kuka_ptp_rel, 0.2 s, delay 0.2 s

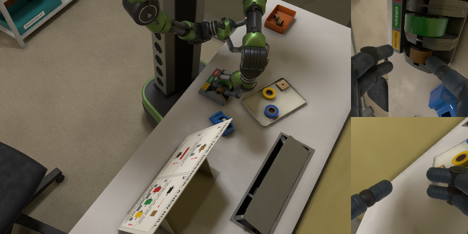R joints -84 -20 70 33 69 93, 293 47 143, 95 30 -2, 23 -77 -60, 38, tips 0 -28 129, 12 27 130, -12 27 130. L joints -44 22 60 -1 -82 -118, 369 -159 84, -60 -19 -78, 74 25 -63, 41, tips 0 30 145, 12 -28 146, -12 -28 146. Torso joints 726. Base. Camera 888 -790 1127, -42 33 -85, 61 79 0

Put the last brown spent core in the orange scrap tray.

R: GRIP(38.4)
L: PTP_REL {A1 -0.33, A2 -0.03, A3 -0.81, A4 0.00, A5 0.85, A6 0.34}
L: GRIP(24.9)
L: SET_thumb({thumb_x 0.0, thumb_y -11.1, thumb_z 0.0})
L: SET_index({index_x 0.0, index_y 11.3, index_z -0.1})
L: SET_middle({middle_x 0.0, middle_y 12.1, middle_z 0.1})
